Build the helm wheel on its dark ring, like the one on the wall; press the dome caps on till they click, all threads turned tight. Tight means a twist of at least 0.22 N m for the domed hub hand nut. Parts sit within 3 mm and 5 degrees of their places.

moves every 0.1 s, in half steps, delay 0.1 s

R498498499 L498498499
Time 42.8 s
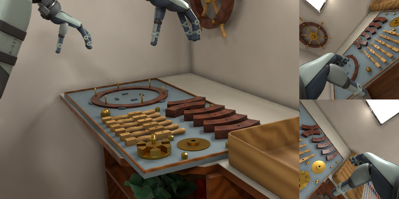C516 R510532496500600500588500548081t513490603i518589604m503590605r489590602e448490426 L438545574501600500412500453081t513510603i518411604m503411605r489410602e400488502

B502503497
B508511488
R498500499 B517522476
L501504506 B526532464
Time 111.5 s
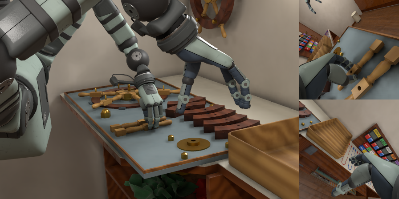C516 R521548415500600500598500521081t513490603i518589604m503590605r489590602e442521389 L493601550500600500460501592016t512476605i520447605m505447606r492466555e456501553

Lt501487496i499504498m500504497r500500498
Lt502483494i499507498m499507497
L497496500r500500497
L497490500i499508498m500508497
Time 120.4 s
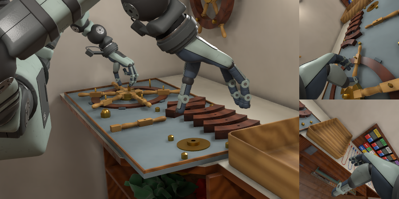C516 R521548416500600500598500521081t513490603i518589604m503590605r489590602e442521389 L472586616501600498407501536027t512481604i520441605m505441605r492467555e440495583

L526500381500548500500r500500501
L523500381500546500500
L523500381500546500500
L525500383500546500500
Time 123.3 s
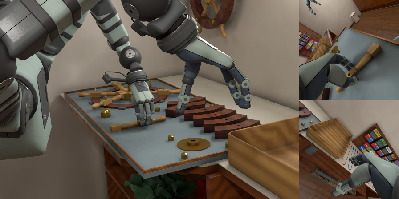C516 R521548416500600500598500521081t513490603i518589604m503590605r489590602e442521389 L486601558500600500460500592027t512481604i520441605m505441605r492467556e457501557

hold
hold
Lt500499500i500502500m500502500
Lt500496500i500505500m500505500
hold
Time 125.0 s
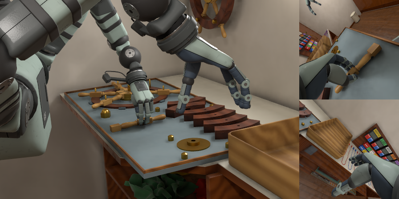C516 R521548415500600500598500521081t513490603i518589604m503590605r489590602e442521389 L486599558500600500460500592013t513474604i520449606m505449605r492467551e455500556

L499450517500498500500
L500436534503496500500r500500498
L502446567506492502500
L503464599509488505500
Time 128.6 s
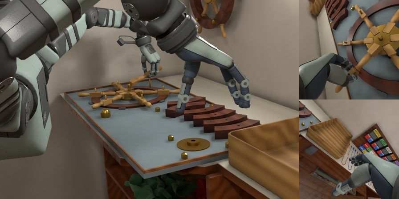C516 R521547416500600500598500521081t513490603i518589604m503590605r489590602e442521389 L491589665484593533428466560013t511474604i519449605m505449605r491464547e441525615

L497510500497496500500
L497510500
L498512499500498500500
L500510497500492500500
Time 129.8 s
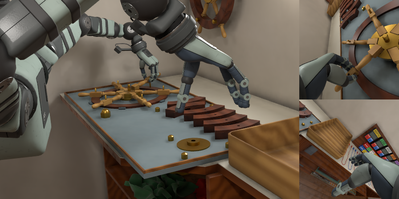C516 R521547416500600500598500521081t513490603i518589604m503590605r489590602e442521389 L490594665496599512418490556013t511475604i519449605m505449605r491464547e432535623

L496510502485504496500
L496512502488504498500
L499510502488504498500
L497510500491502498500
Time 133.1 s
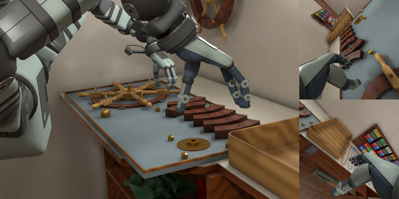C516 R521548416500600500598500521081t513490603i518589604m503590605r489590602e442521389 L507588608500600500432500573043t512489604i519434605m505434605r492466555e448506594

L528498388498510499500
L526502394498510499500
L522514409500510500500
L515524432
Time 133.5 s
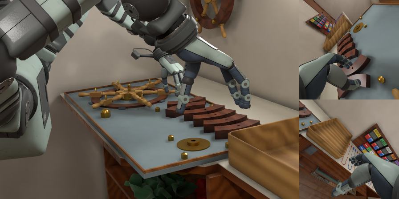C516 R521548415500600500598500521081t513490603i518589604m503590605r489590602e442521389 L512589586500600500437500578043t512489604i519434605m505434605r492466555e453503580

L510530464
L502524488498502499500
L498512499
hold
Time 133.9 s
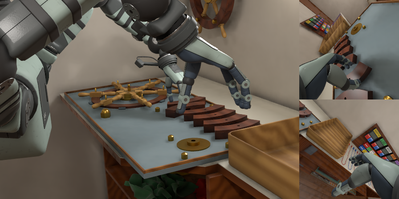C516 R521548416500600500598500521081t513490603i518589604m503590605r489590602e442521389 L514593581500600499439501579043t512489604i519434605m505434605r492466555e456505578

hold
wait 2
L497500503
L498500506
hold
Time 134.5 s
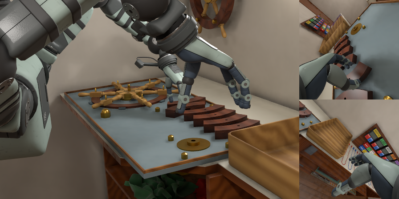C516 R521548416500600500598500521081t513490603i518589604m503590605r489590602e441521389 L514593581500600499439501579043t512489604i519434605m505434605r492466555e456505578

L497500503
hold
hold
L497506500
L497512500503498500500
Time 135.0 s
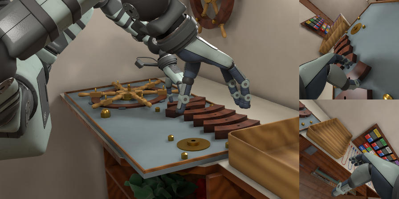C516 R521548416500600500598500521081t513490603i518589604m503590605r489590602e442521389 L514594581500600499439501579043t512489604i519434605m505434605r492466555e457505579

L497520500
L497522500
L497520500
L499516502
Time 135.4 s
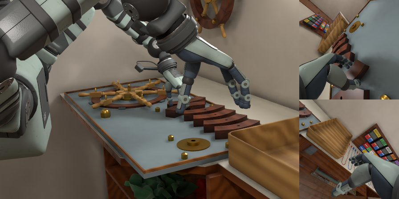C516 R521548415500600500598500521081t513490603i518589604m503590605r489590602e442521389 L514598581500600501438500579043t512489604i519434605m505434605r492466555e458507578

hold
hold
hold
hold
Lt500498501i501502500m501502500
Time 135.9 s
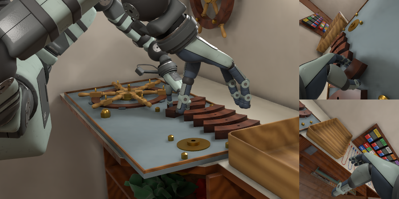C516 R521548416500600500598500521081t513490603i518589604m503590605r489590602e441521389 L514599581500600501438500578043t512489604i519434605m505434605r492466555e459507578

Lt500495501i501505500m501505500
hold
Lt500495500i500505500m500505500
Lt500495500i500506500m500505500
Lt500495500i500506500m500505500
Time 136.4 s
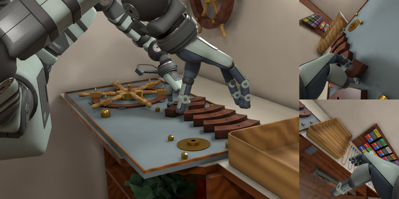C516 R521548416500600500598500521081t513490603i518589604m503590605r489590602e441521389 L514599581500600501438500578033t512484605i520439606m506438605r492466555e459507578

Lt501498500i500501500m500501500
Lt501490498i499503499m499504498r500500499
Lt502482496i499507498m499507497r500500498
Lt502478494i498510497m499510496r500500497
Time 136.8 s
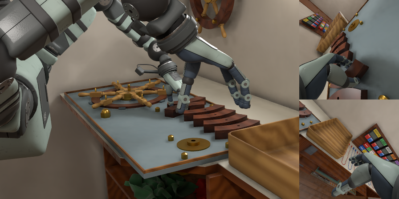C516 R521548416500600500598500521081t513490603i518589604m503590605r489590602e441521389 L514599581500600501438500578031t512483605i520440606m505440605r492466555e459507578

Lt502480494
L497496500t501479494i499512497m500511497r500500498
L497490500r500500498
L499480502r500500498
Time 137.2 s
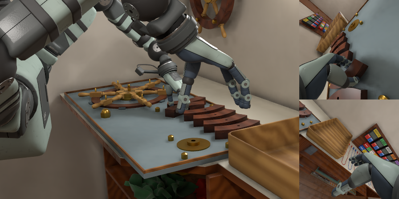C516 R521548416500600500598500521081t513490603i518589604m503590605r489590602e441521389 L514599581500600501438500578029t513482604i520441605m505440605r492466552e458507578

L497466503
L496440502r500500498
L489420507500498500500
L464420527500488500500
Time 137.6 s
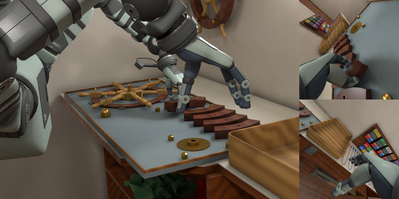C516 R521548416500600500598500521081t513490603i518589604m503590605r489590602e441521389 L514590581500600500438500578029t512482604i520441605m506440606r492466550e453501577

L435434550501476498500m499511496r500499498
L414460566501466498500
L404484571503464500500
L403498575503462500500
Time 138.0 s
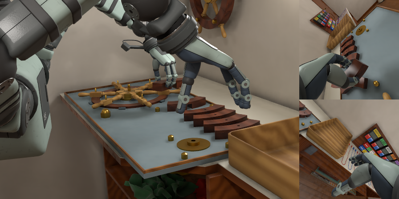C516 R521547415500600500598500521081t513490603i518589604m503590605r489590602e441521389 L500579592501600501424500566029t512482604i520441605m506440606r492466547e439492576

L403502575503462500500t502479494r500499500e469484497
L403504575503462500500e496496489
L402502574503464500500e512504492
L402500574503464500500e504504508
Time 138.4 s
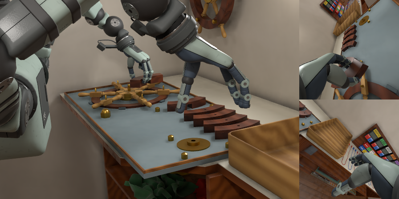C516 R521548416500600500598500521081t513490603i518589604m503590605r489590602e442521389 L480579607501600503409499542029t512482604i520441605m505440605r492465547e436490575

L402500574503462500500e496504520
L403502575503462500500e490504531
L402502574503462500500e476502538
L402504574503462500500e464502543
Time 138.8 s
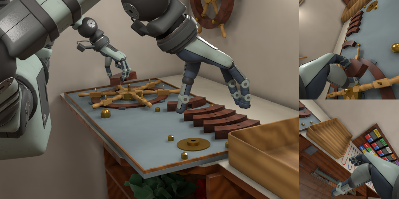C516 R521547416500600500598500521081t513490603i518589604m503590605r489590602e442521389 L460580623500600505401499516029t512482604i520441605m505440605r492465547e433490581

L406512572503464497500e477514549
L419528563503470500500e489524556
L439544548503476500500e489526556
L465544526
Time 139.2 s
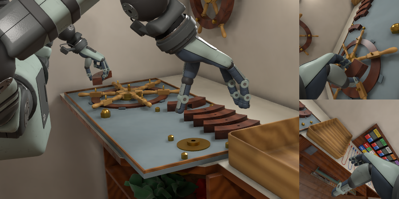C516 R521547416500600500598500521081t513490603i518589604m503590605r489590602e442521389 L441584636499600507400500492029t512482604i520441605m505440605r492465547e428494592

L485536508500494500500
L497518500
hold
hold
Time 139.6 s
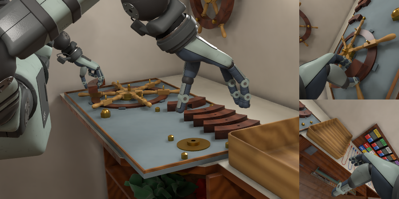C516 R521547416500600500598500521081t513490603i518589604m503590605r489590602e442521389 L439590639499600507401500488029t512482604i520441605m505440605r492465547e428496596

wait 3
L498500499
hold
hold
L498498499
hold
hold
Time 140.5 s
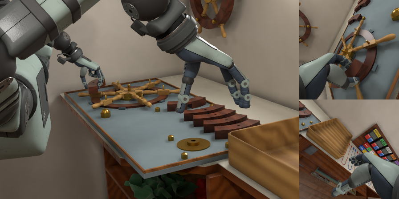C516 R521547416500600500598500521081t513490603i518589604m503590605r489590602e442521389 L439590638499600507401500488029t512482604i520441605m505440605r492465547e428496596

L498502499503500500500
L498506499505498497500
L498508499505496497500
L498510499504498498500
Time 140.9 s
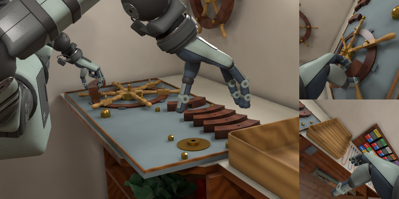C516 R521547416500600500598500521081t513490603i518589604m503590605r489590602e442521389 L439591638501600509401502487029t512482604i520441605m505440605r492465547e428496596

L501508498503500500500
L505506497503500500500
L507504495506500499500
L504504495
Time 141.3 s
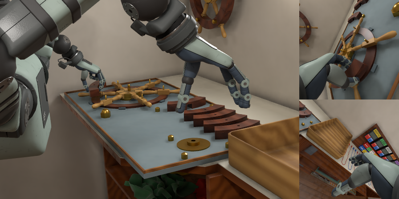C516 R521547416500600500598500521081t513490603i518589604m503590605r489590602e442521389 L440593638501599512401502487029t512482604i520441605m505440605r492465547e429497596

L500504500
L497504503
L498504506498500499500
L499504504494500501500
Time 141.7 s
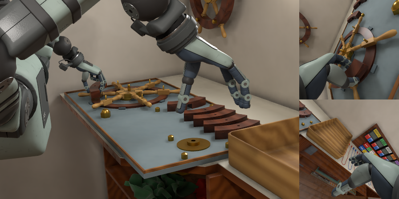C516 R521547416500600500598500521081t513490603i518589604m503590605r489590602e442521389 L440594638501599512401502487029t512482604i520441605m505440605r492465547e429497597

L500506503492500501500
L499508502492500501500
L497510500494500501500
L498510499497500500500
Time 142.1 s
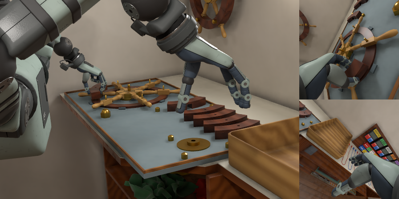C516 R521547416500600500598500521081t513490603i518589604m503590605r489590602e442521389 L440596638500600507401501487029t512482604i520441605m505440605r492465547e429499599

L498510499
L498510499
hold
hold
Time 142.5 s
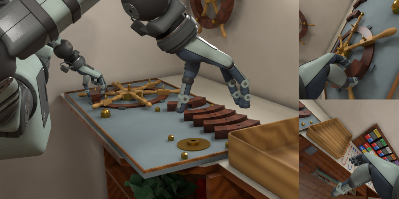C516 R521547416500600500598500521081t513490603i518589604m503590605r489590602e442521389 L440598638500600507401501487029t512482604i520441605m505440605r492465547e429500600

hold
L497502500t502486497i499507498m500507497
Lt500497500i500502500m500502500
Lt500501500i500499500m500499500
hold
L497500500i500499500m500499500
L497496500t500501500i500499500m500499500
L500484500t500503500i500496500m500496500
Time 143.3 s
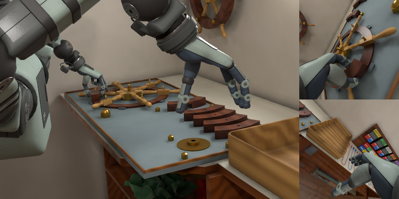C516 R521548416500600500598500521081t513490603i518589604m503590605r489590602e442521389 L440598638500600507401501487033t512485605i520439605m506438606r492465547e429500600

L504470498500502500500t501507500i500492500m500493500r500501503
L524460486499510502500t501506500r500501504
L552458475499518502500t501503500r500502505
L580472463499530502500r500501505
